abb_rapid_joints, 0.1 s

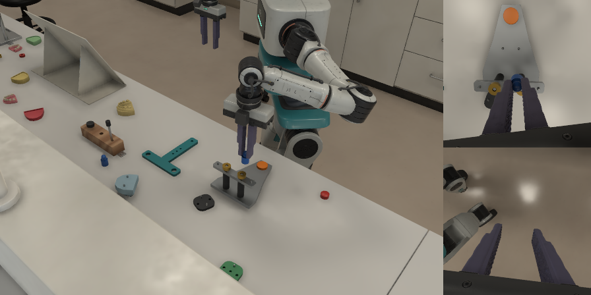R joints 121 50 -108 131 -71 82 -149, 321 -179 168, 0 0 -100, 72 -70 0, 49. L joints 106 111 -87 116 94 -109 -119, 243 531 170, 0 -1 -100, -83 55 -1, 15. Torso joints 389. Base. Camera 372 1502 966, -5 -78 -62, -100 5 1
T_ROB_R: MoveAbsJ [121.2,49.8,-107.6,131.4,-70.5,82.4,-148.5], vmax, fine, tool0;
T_ROB_R: g_MoveTo 49.0;
T_ROB_L: MoveAbsJ [106.3,111.4,-86.5,115.6,93.6,-109.1,-118.6], vmax, fine, tool0;
T_ROB_L: g_MoveTo 14.6;
Set_torso [388.9];
Set_base [0.0,0.0,0.0];

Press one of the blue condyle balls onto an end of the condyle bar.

T_ROB_R: MoveAbsJ [121.3,49.8,-107.5,131.3,-70.4,82.5,-148.6], vmax, fine, tool0;
T_ROB_L: MoveAbsJ [96.9,112.9,-80.4,109.3,93.0,-106.2,-119.0], vmax, fine, tool0;
T_ROB_L: g_MoveTo 0.3;
Set_base [0.1,0.0,0.0];
